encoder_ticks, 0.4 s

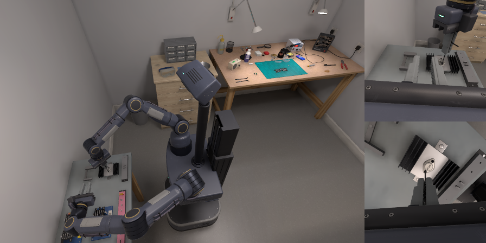R joints -16 51 11 70 -29 70 -93, 554 -37 91, 0 0 -100, -78 -63 0, 2. L joints 24 62 32 57 28 74 74, 625 94 144, 1 -97 -25, -100 -1 0, 20. Torso joints 445. Base. Camera 179 595 1150, -11 -65 -75, -98 18 0
1871,2626,2174,2849,1718,2846,988,2,2325,2754,2417,2699,2366,2886,2889,20,445,0,0,2048

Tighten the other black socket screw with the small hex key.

1931,2642,2286,2849,1632,2874,477,0,2325,2754,2417,2699,2366,2886,2889,20,445,0,0,2048
